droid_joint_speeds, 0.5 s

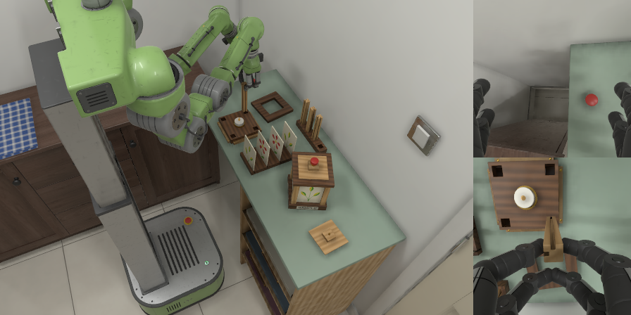R joints -41 25 51 27 134 128 86, 499 163 170, 0 0 -100, 2 100 0, 10, tips 18 -12 145, 18 15 145, -18 4 145, -18 -5 145. L joints 19 -9 47 79 29 -98 98, 587 383 168, 53 21 -82, 2 -97 -23, 126, tips 18 74 147, 18 -74 147, -18 -74 147, -18 74 147. Torso joints 824. Base. Camera -15 -841 1188, 25 55 -80, 91 -42 -1

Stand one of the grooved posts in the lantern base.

[0.03, -0.01, -0.03, 0.03, 0.06, -0.04, 0.02, 1.00, 0.000, 0.000, 0.000, 0.000, 0.000, 0.000, 0.000, 0.000, 0.000, 0.000, 0.000, 0.000, 0.00, 0.00, 0.00, 0.00, 0.00, 0.00, 0.00, 0.00, 0.000, 0.000, 0.000, 0.000, 0.000, 0.000, 0.000, 0.000, 0.000, 0.000, 0.000, 0.000, 0.000, 0.000, 0.000, 0.000]
